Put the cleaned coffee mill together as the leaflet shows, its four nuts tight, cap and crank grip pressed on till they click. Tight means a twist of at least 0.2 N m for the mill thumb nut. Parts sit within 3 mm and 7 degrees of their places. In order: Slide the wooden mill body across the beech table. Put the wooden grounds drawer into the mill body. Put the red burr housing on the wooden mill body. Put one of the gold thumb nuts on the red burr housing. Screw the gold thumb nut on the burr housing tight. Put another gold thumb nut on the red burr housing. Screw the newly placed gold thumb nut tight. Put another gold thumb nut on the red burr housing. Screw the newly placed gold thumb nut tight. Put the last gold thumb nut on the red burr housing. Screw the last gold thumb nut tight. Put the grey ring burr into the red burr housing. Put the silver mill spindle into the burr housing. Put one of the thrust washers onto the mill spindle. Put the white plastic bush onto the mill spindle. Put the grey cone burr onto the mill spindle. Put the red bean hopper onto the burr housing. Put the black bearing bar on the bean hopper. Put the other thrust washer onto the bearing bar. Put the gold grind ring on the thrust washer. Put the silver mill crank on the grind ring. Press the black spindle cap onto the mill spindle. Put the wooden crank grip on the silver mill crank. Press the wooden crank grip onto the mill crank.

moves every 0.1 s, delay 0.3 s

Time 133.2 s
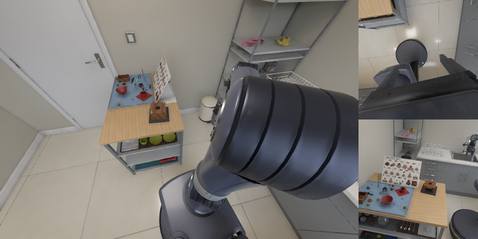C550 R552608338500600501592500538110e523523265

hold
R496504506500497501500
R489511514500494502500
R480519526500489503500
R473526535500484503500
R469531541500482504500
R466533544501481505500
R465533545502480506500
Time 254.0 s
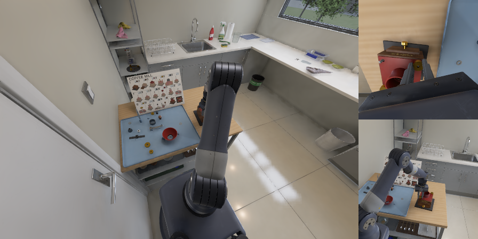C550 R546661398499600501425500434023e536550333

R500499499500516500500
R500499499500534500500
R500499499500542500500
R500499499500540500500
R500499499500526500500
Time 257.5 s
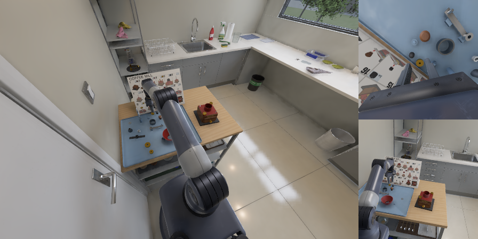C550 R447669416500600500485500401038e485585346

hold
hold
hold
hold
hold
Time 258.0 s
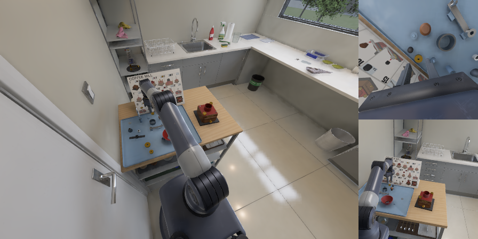C550 R445669417500600500486500401038e483587346

hold
hold
R501508499
R500516499500501500500
R500520499
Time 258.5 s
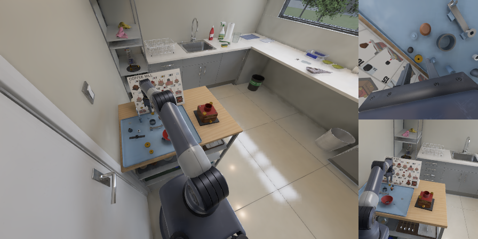C550 R445669417500600500486500401038e483587346

R500518499
R500514499
R500510499
R501505499
hold
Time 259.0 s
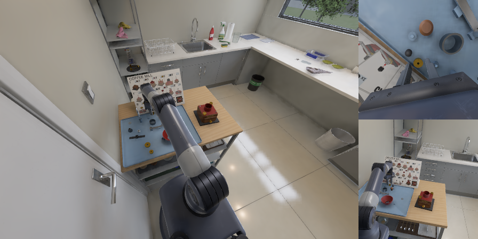C550 R444679417500600500485500401038e483593347

hold
R501500500500500500475
hold
R501500499
hold
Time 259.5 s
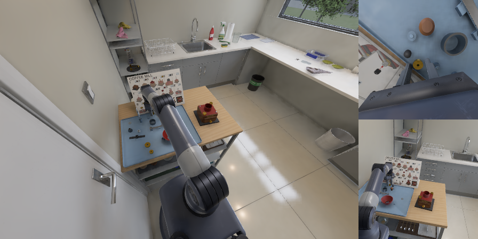C550 R444680417500600500485500401036e482593348

hold
hold
hold
hold
R501490499500495501500
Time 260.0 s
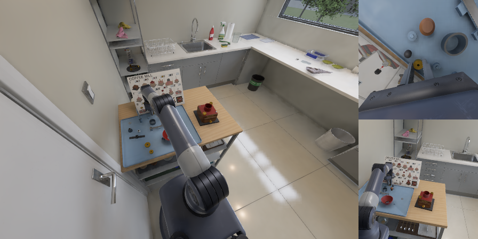C550 R444680417500600500485500401024e482593347

R504480499500489501500
R513476501500478500500
R524480500499467500500
R532483501499461500500
R535487500499460500500
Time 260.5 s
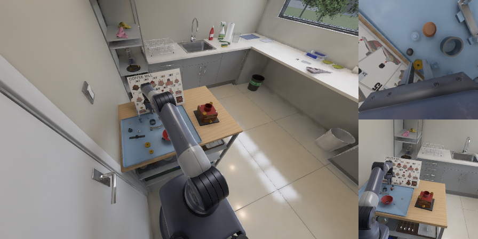C550 R447674417500600500504500400024e484588347

R537490500500459500500
R538490500500459500500
R537489501499459500500
R536490501499459500500
R538490501500458500500
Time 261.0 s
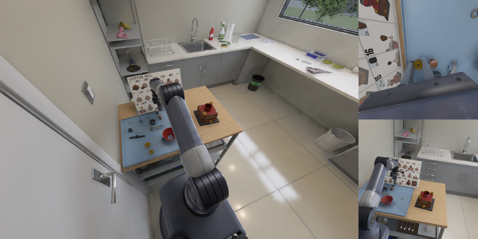C550 R466667417500600500572500431024e495575346

R537490500500460500500
R537489500500459500500
R537490500499459500500
R537490500499459500500
R537490500500459500500
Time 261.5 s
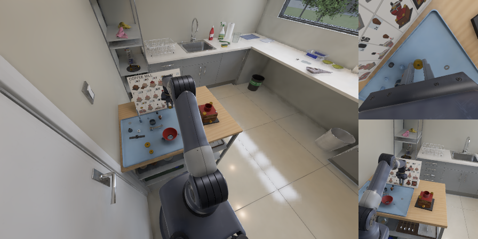C550 R485662418500600500600500502024e505567345

R537490500500459500500
R538490500500458500500
R537490500500458500500
R537490500500458500500
R536490500500460500500
